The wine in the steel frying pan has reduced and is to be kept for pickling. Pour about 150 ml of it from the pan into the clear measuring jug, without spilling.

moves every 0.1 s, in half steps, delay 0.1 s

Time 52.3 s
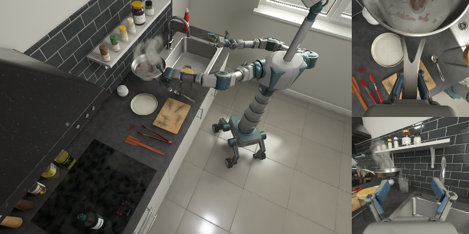C559 R561778601403474496496499600096e695791605 L473790495472587540583501555005e566729450

hold
hold
hold
hold
B498502500
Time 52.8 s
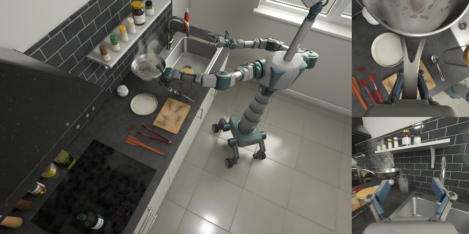C559 R561778601403474496496499600096e695791605 L473790495472587540583501555005e566729450

B493505501
B487509503
B481513504
B476518505
L499490494512500508500 B470522507
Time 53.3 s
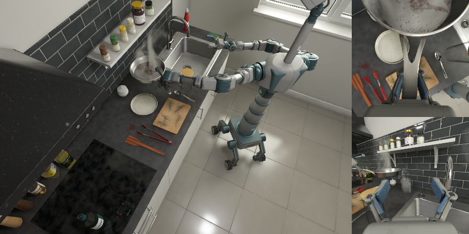C559 R556778589404474494494499600096e690791596 L469789481472587540583501556005e563730440

L500490496514500507500 B465525508
B460527509
B456530510
B452533510
L508484498512500508500 B449536511
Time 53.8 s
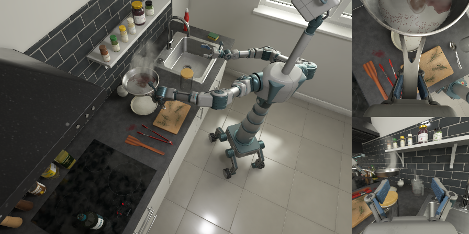C559 R544778562404474491491499600096e677791571 L461790451471587540581500559005e556730410

B446538512
B444539512
B442540513
B440542513
B440542513
